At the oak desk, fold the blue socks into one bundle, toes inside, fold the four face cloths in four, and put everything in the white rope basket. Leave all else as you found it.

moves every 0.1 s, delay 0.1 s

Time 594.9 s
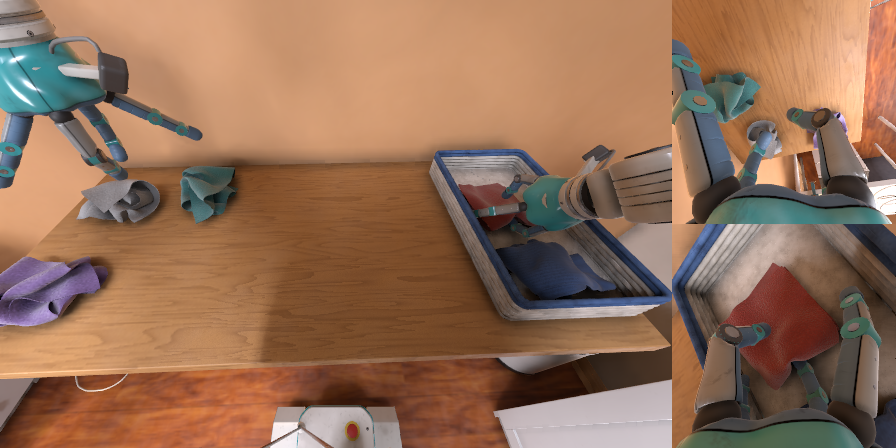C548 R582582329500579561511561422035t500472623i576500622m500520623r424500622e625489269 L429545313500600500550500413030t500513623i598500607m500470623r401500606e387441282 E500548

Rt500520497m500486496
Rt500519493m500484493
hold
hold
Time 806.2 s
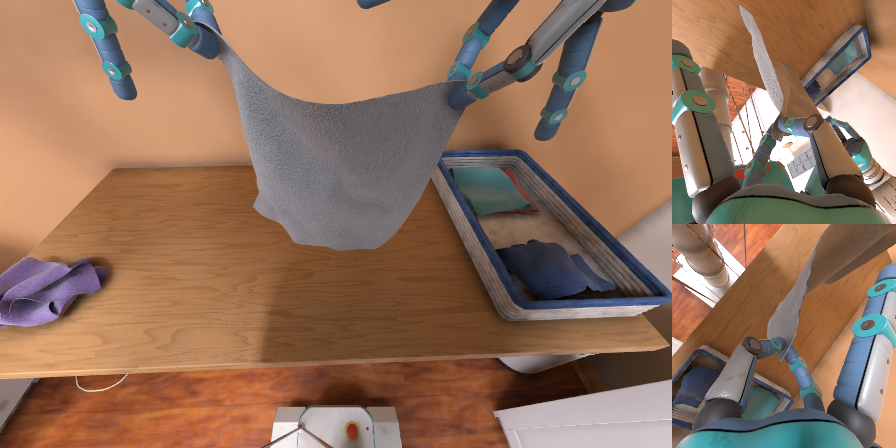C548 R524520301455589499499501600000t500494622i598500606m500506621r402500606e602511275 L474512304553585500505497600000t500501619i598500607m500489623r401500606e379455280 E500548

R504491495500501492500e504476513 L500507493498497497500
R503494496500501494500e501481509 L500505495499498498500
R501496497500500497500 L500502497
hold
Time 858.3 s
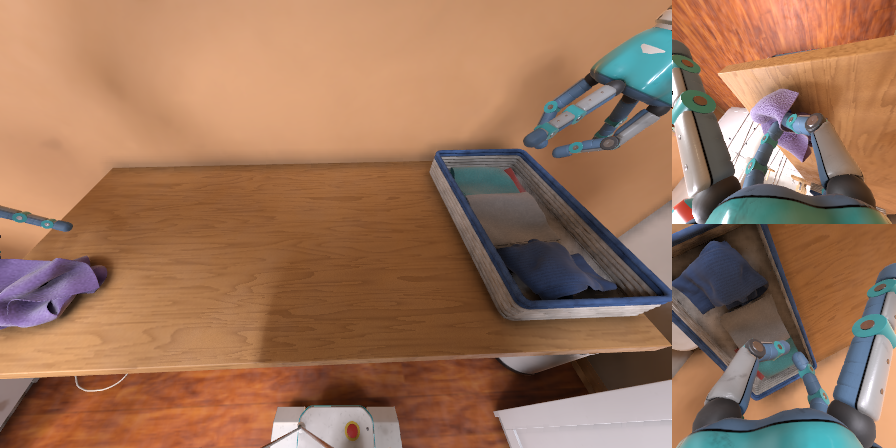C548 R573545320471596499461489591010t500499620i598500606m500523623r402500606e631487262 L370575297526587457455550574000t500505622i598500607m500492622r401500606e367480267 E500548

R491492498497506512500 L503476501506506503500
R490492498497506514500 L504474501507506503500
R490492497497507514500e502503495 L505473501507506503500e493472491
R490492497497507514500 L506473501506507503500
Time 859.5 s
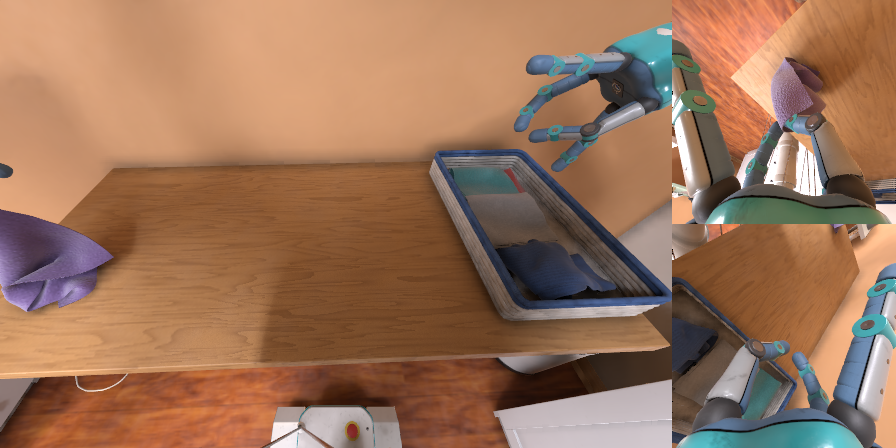C548 R560538319428570499488489599010t500499620i598500606m500523623r402500606e632495255 L379545301506598481487519597000t500505622i598500607m500492622r401500606e359453253 E500548

R493498498498501507500 L522477503508514499500
R493497498498502508500 L524477503508514499500
R493497498498502508500 L526477503508514500500
R493498498498501507500 L527478503508514500500
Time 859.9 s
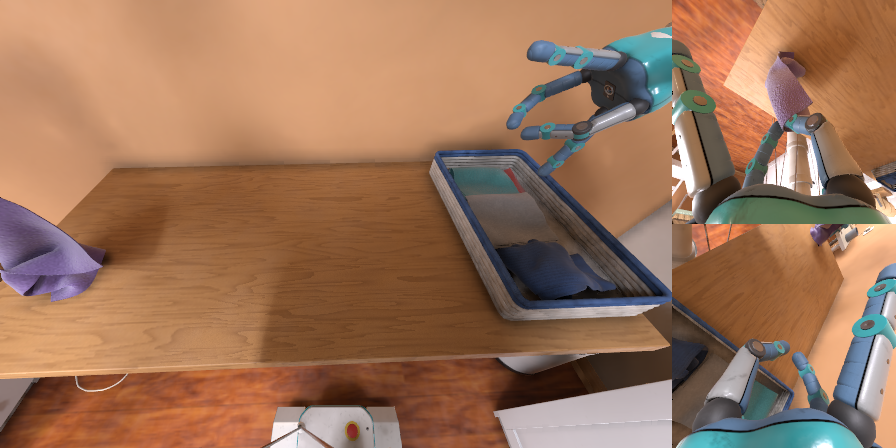C548 R557537318421561499491491599010t500499620i598500606m500523623r402500606e631499255 L389535303503600493509507599000t500505622i598500607m500492622r401500606e358448250 E500548

R493497499498501507500 L527479503508514500500
R494497499498502507500 L527479504508514500500
R493498498498502507500 L528479504508514500500
R493498498498501507500 L529480503508514499500e505491505
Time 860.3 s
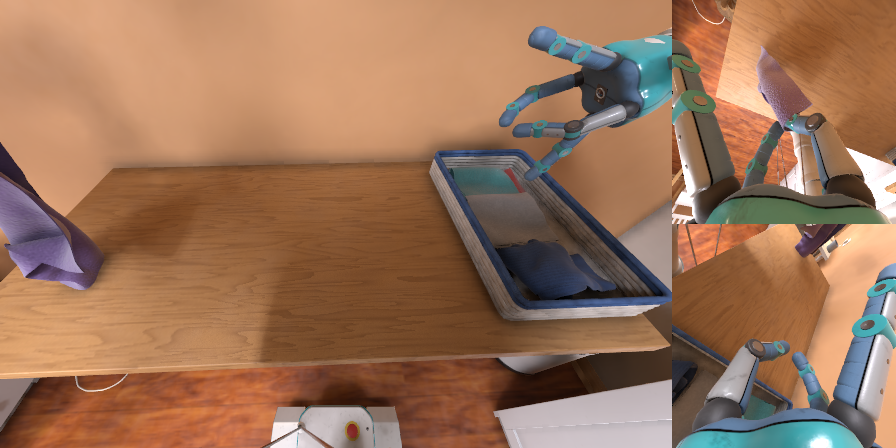C548 R554537318415552499494493600010t500499620i598500606m500523623r402500606e630502253 L401526305502600505530495595000t500506622i598500607m500492622r401500606e359446250 E500548

R493497499498501507500 L529481503508514499500
R493497499498502507500 L528481504508514500500
R492498498498502507500 L526482504508514501500
R492498498498501507500 L526483504507513501500
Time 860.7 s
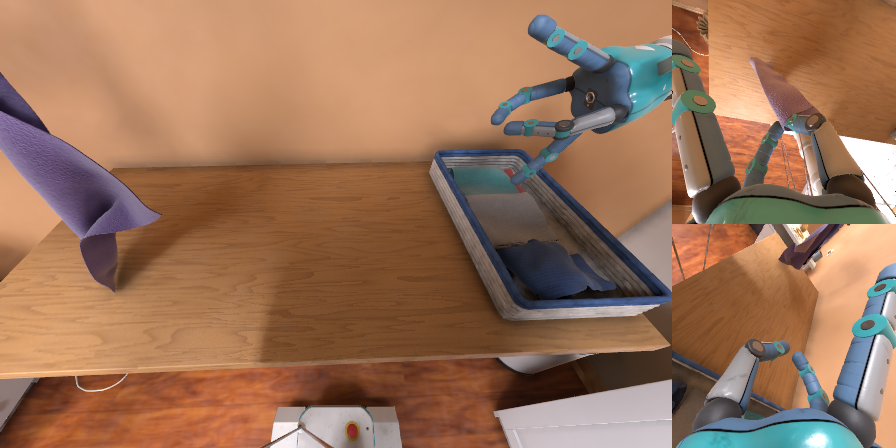C548 R550536318410543499497496600010t500499620i598500606m500523623r402500606e628506252 L414518307505599516549484585000t500506622i598500607m500492622r401500606e361442252 E500548

R492497498499500506500 L526483504505513502500
R492497499500500505500 L526483505504512504500
R491498499500500504500 L527484505504512505500
R491498499499500504500 L527485504504512506500
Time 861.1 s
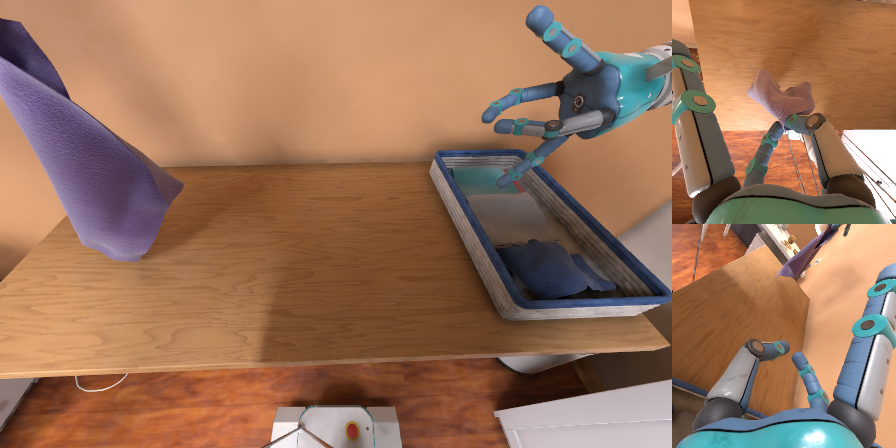C548 R547535317406534499498497600010t500499620i598500606m500523623r402500606e626510252 L425511310505597523566479572000t500506622i598500607m500492622r401500606e365440258 E500548

R491497499499500504500 L527484504505512506500
R491497498500501504500 L528484505505512505500
R491498498500501504500 L528485505504513505500e523489520
R491498499499500505500 L528486505504513505500
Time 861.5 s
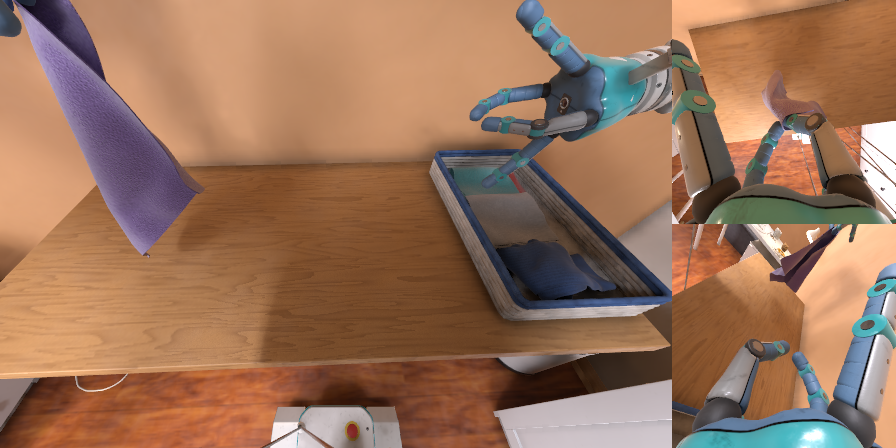C548 R543534317404528500499498600010t500499620i598500606m500523623r402500606e624513252 L437505313502596529579481558000t500506622i598500607m500492622r401500606e373437267 E500548

R490498499499500505500 L529486505504512505500
R490498499500500504500 L529486506504512505500
R490497498500500504500 L529486505504512506500
R491497499500500504500 L529486505505512506500
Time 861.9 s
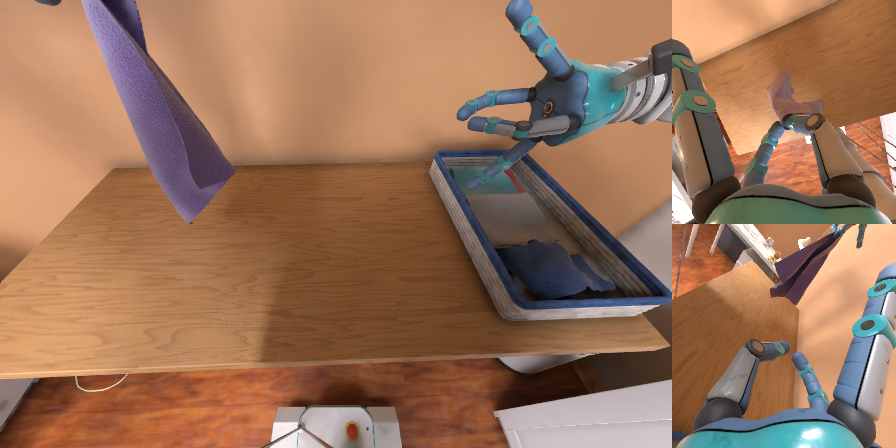C548 R538534317402522500499499600010t500499620i598500606m500523623r402500606e621516252 L450499316500594534590485540000t500506622i598500607m500492622r401500606e383433275 E500548

R490497499500500505500 L530487505504512505500
R490498499499500505500 L530488506504512505500e528491512
R490498499499500504500e495504501 L530489506504512505500e529491511
R490498499500500504500 L530488506505512505500e527493510
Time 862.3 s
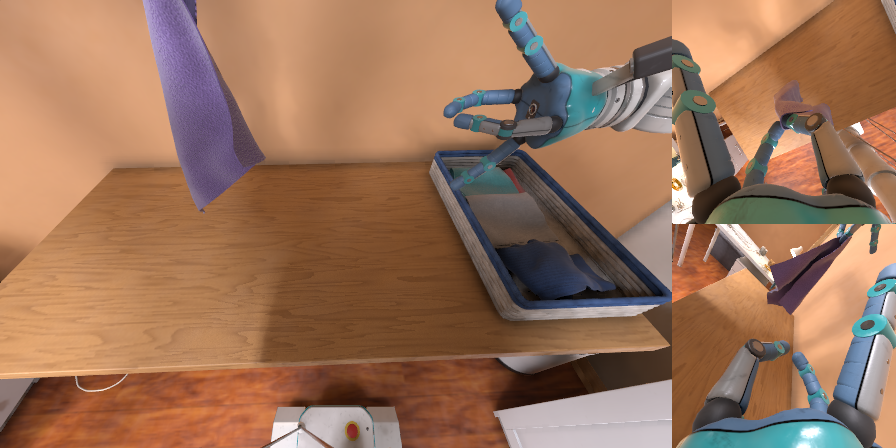C548 R534533317401515499499500600010t500499620i598500606m500523623r402500606e618520252 L463494319499592540597491522000t500506622i598500607m500492622r401500606e395429282 E500548

R491498499500500504500 L528489505504512504500e525495508
R492498498500500503500 L525492504503510504500
R493498499500500503500 L519494503503507503500
R495499499 L514494502502505502500
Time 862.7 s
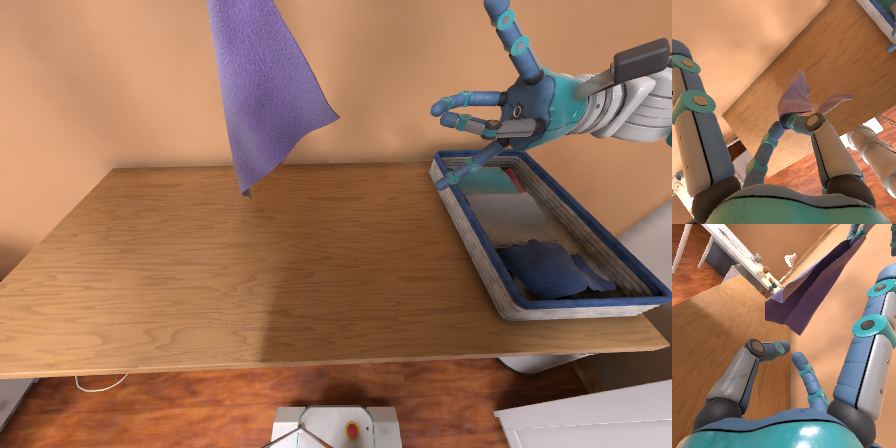C548 R530533317400509499499500600010t500499620i598500606m500523623r402500606e616521253 L475490322499589545600498505000t500506622i598500607m500492622r401500606e406426285 E500548

L507496500501503501500
hold
hold
hold
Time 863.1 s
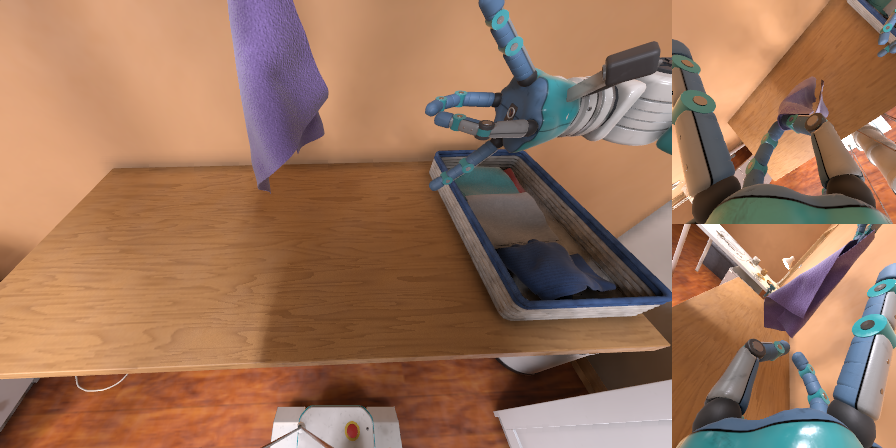C548 R529533317400508499499500600010t500499620i598500606m500523623r402500606e614522253 L479489322500588547600500500000t500506622i598500607m500492622r401500606e409426286 E500548

hold
hold
Rt500494504m500505500
Rt500489504
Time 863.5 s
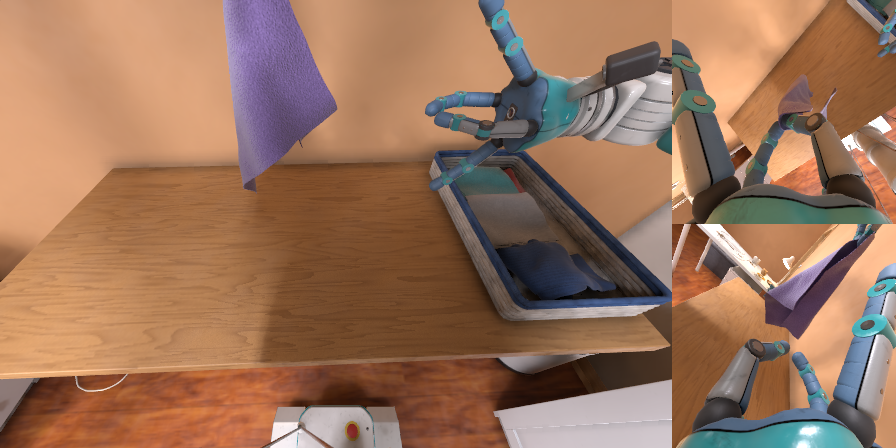C548 R529533317400508499499500600010t500499620i598500606m500523623r402500606e615522253 L479489322500588547600500500000t500506622i598500607m500492622r401500606e409426286 E500548

Rt500490503
hold
hold
hold
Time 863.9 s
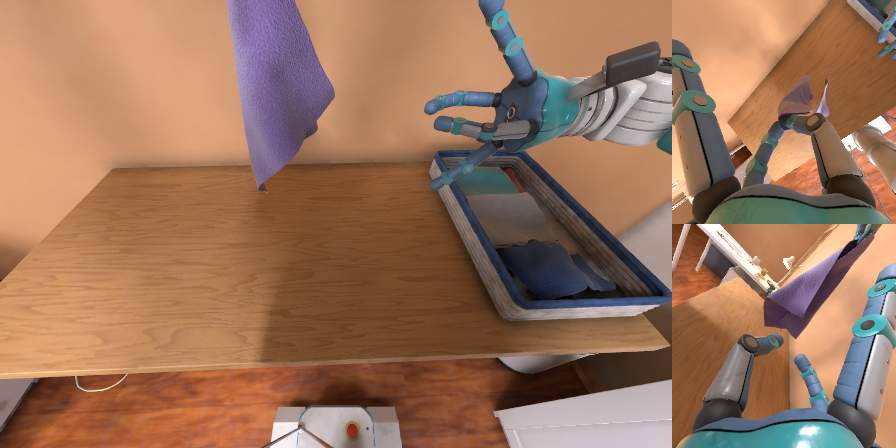C548 R529533317400508499499500600025t500489623i598500606m500527623r402500606e615522253 L479489322500588547600500500000t500506622i598500607m500492622r401500606e409426286 E500548

hold
hold
hold
hold
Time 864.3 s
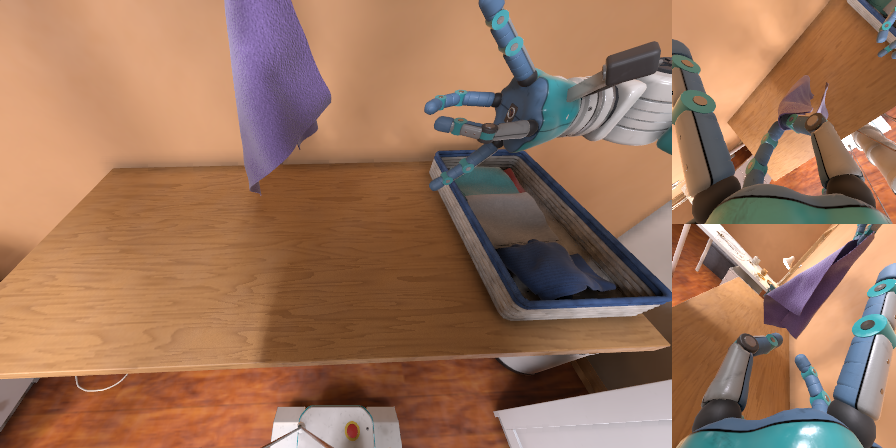C548 R529533317400508499499500600026t500489623i598500606m500528623r402500606e615522253 L479489322500588547600500501000t500506622i598500607m500492622r401500606e409426286 E500548

hold
hold
hold
hold
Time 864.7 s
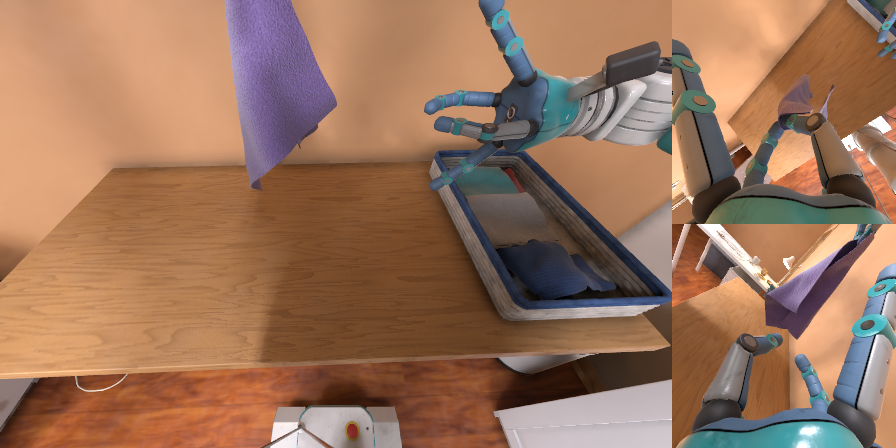C548 R529533317400508499499500600026t500489623i598500606m500528623r402500606e615522253 L479489322500588547600500501000t500506622i598500607m500492622r401500606e409426286 E500548

hold
hold
hold
hold
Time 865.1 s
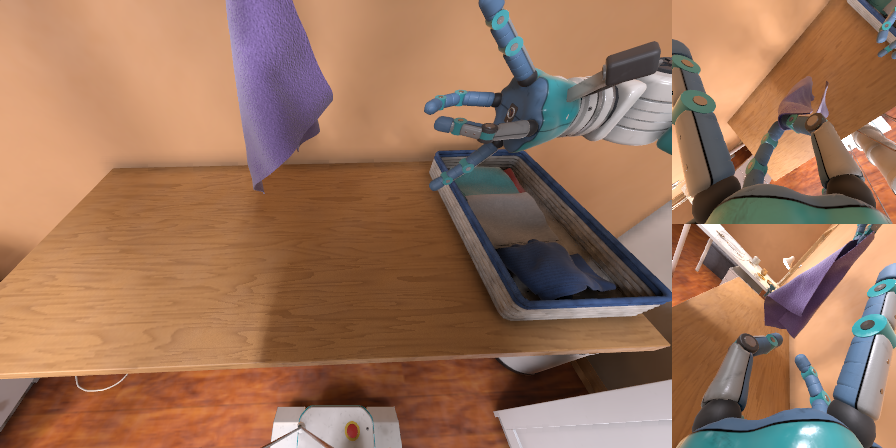C548 R529533317400508499499500600026t500489623i598500606m500528623r402500606e615522253 L479489322500588547600500501000t500506622i598500607m500492622r401500606e409426286 E500548

hold
hold
hold
hold
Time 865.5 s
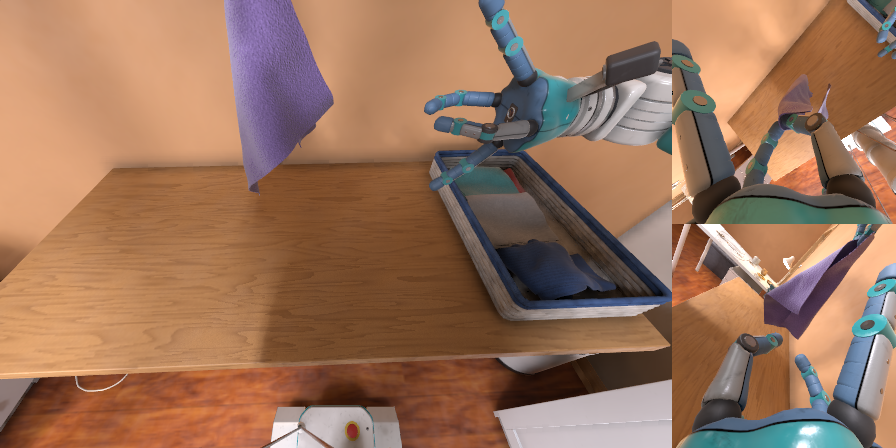C548 R529533317400508499499500600026t500489623i598500606m500528623r402500606e615522253 L479489322500588547600500501000t500506622i598500607m500492622r401500606e409426286 E500548

hold
hold
hold
hold
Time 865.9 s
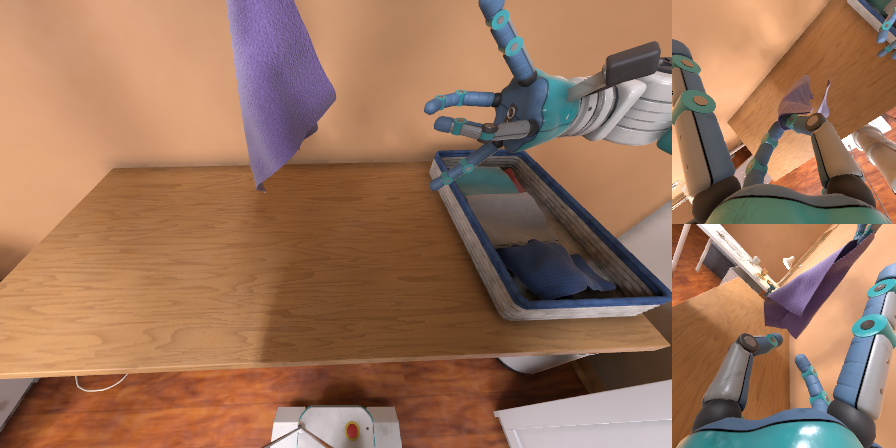C548 R529533317400508499499500600026t500489623i598500606m500528623r402500606e615522253 L479489322500588547600500501000t500506622i598500607m500492622r401500606e409426286 E500548

hold
hold
hold
hold
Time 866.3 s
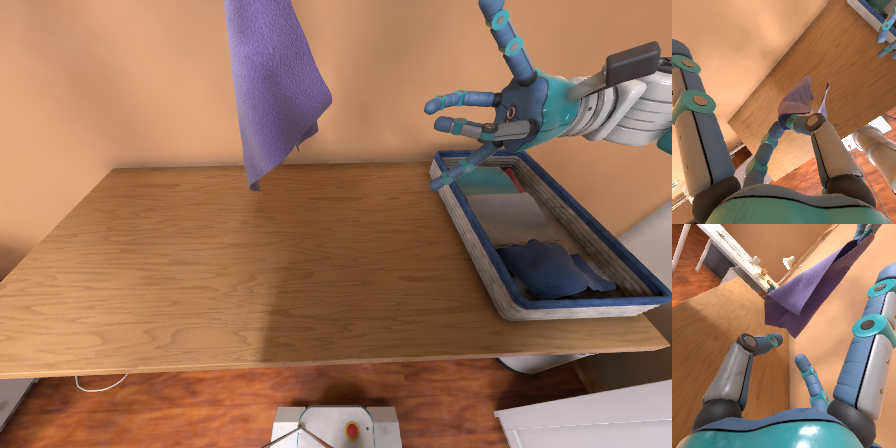C548 R529533317400508499499500600026t500489623i598500606m500528623r402500606e615522253 L479489322500588547600500501000t500506622i598500607m500492622r401500606e409426286 E500548

hold
hold
hold
hold
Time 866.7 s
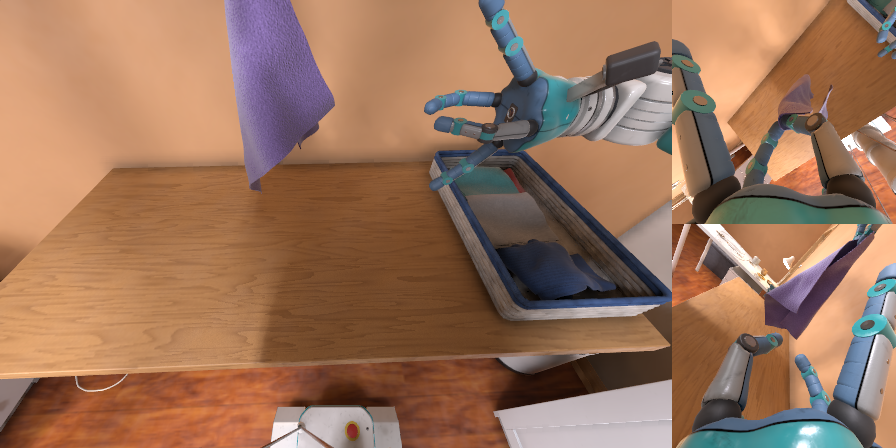C548 R529533317400508499499500600026t500489623i598500606m500528623r402500606e615522253 L479489322500588547600500501000t500506622i598500607m500492622r401500606e409426286 E500548

hold
hold
hold
hold
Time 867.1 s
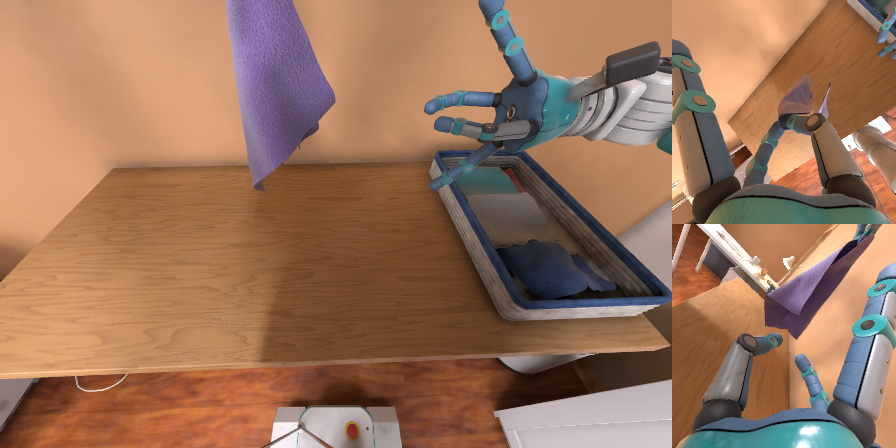C548 R529533317400508499499500600026t500489623i598500606m500528623r402500606e615522253 L479489322500588547600500501000t500506622i598500607m500492622r401500606e409426286 E500548

hold
hold
hold
hold
hold
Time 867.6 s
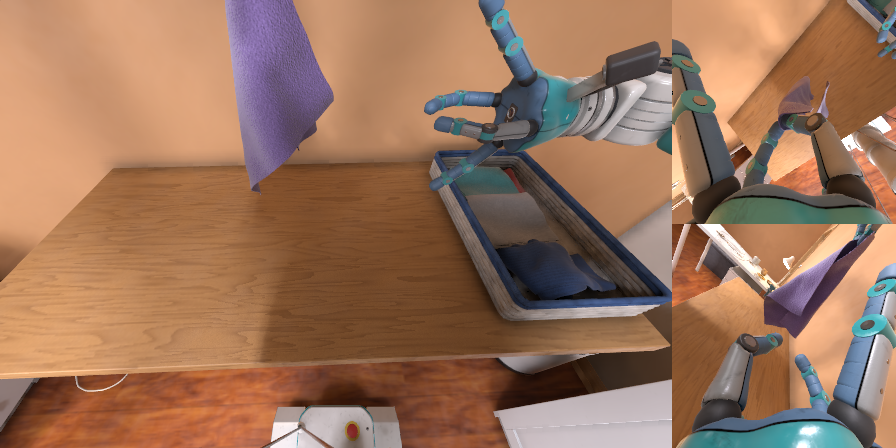C548 R529533317400508499499500600026t500489623i598500606m500528623r402500606e615522253 L479489322500588547600500501000t500506622i598500607m500492622r401500606e409426286 E500548

R496498501500498500500
R492497503500495500500
R488496506500493500500 L500499500
R486496507500490500500
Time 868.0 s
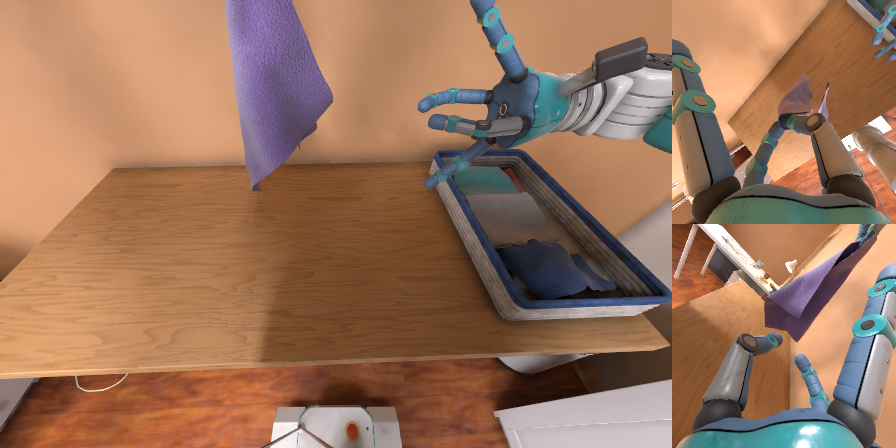C548 R526532318400508494495500600026t500489623i598500606m500528623r402500606e613522255 L479489322500588547600500501000t500506622i598500607m500492622r401500606e409426286 E500548

R482496508500488499500
R480496508500487499500
R479496508500487499500
R478497508500486499500
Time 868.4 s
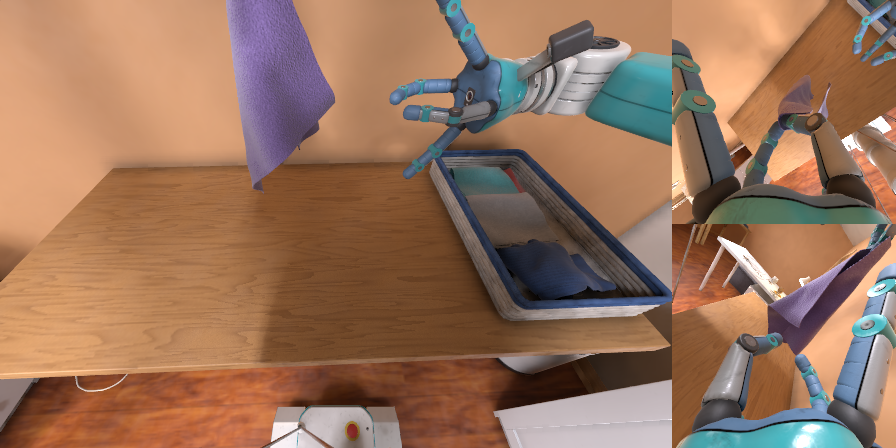C548 R517531321404508474474501597026t500489623i598500606m500528623r402500606e600518270 L479489323500588547600500501000t500506622i598500607m500492622r401500606e409426286 E500548

R478497507500486499500
R479497506501487499500
R481497505501488499500
R483498504500489499500
